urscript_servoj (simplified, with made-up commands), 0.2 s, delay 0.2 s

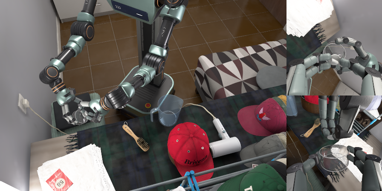R joints 55 -15 41 38 -74 -7, 706 82 893, 21 74 -63, 92 7 39, 60, tips 0 -38 145, 12 38 146, -12 39 146. L joints 45 3 69 44 -91 113, 693 111 921, 31 -66 -69, 13 -69 72, 18, tips 0 20 130, 12 -15 131, -12 -15 131. Torso joints 641. Camera 997 629 1828, -48 -31 -82, -52 86 -2
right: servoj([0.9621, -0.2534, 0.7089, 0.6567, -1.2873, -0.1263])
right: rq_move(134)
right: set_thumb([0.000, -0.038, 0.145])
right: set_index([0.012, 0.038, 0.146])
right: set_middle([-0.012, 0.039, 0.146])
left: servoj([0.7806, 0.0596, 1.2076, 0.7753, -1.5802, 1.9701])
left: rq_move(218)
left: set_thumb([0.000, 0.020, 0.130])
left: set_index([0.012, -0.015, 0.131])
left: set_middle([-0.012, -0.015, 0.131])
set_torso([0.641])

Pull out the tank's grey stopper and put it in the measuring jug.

right: servoj([0.9624, -0.2525, 0.7076, 0.6568, -1.2868, -0.1267])
right: rq_move(164)
right: set_thumb([0.000, 0.004, 0.130])
right: set_index([0.012, 0.003, 0.137])
right: set_middle([-0.012, 0.002, 0.136])
left: servoj([0.7852, 0.0785, 1.2261, 0.7958, -1.6058, 1.9781])
left: rq_move(250)
left: set_thumb([0.000, 0.013, 0.127])
left: set_index([0.012, -0.009, 0.129])
left: set_middle([-0.012, -0.009, 0.128])
